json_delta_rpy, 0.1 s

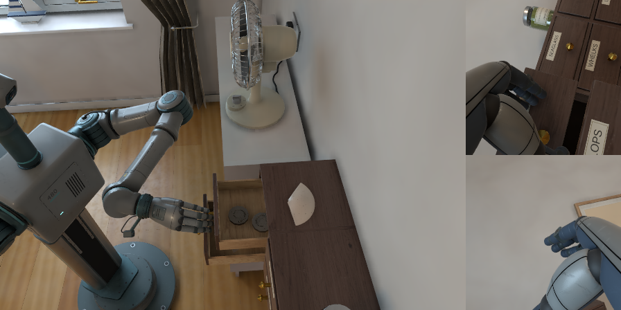R 289 -208 1550, 50 86 -15, 70 -30 64, 93, tips 15 -10 122, 21 103 119, 4 105 123, -13 105 119, -28 101 98. L 550 73 1196, 61 54 -58, -78 28 -56, 68, tips 15 -6 122, 21 -89 122, 4 -89 123, -12 -89 120, -28 -90 104. Camera 835 -261 2050, -29 54 -79, 89 45 -2

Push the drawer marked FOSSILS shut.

{"left": {"position": {"x": 11.9, "y": 7.2, "z": 0.3}}}
